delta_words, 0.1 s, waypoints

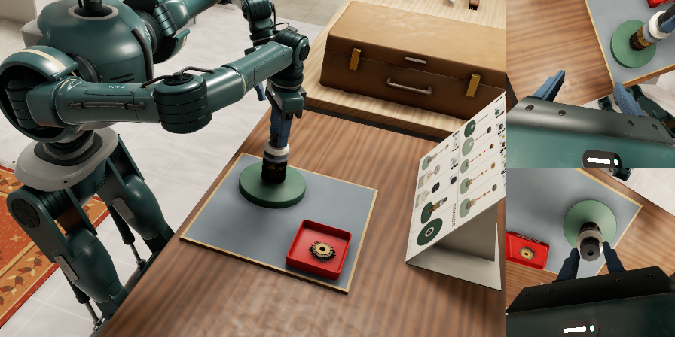R 110 618 1015, 0 100 1, -29 -1 96, 43. L 113 615 1224, 32 87 -38, -78 1 -63, 91. Base. Camera 1636, 5 57 82, 100 -8 0

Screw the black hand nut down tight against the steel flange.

R right 0 tipaway 0 close 40 L left 1 up 1 tipaway 0 B500500500
